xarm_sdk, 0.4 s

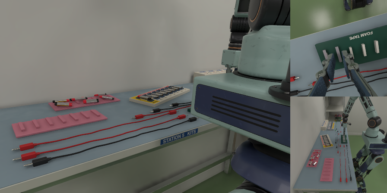R 309 -317 57, 0 0 -100, 1 100 0, 20. Base. Camera -188 500 284, 77 -58 -27, -60 -80 4
arm.set_servo_cartesian([309.5, -317.5, 56.8, 179.9, 0.0, 179.7])
arm.set_gripper_position(123)
base.move(0.0, 0.0, 0.0)

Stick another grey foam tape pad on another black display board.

arm.set_servo_cartesian([310.0, -317.6, 41.5, 180.0, 0.1, 179.7])
base.move(-0.1, 0.0, 0.0)
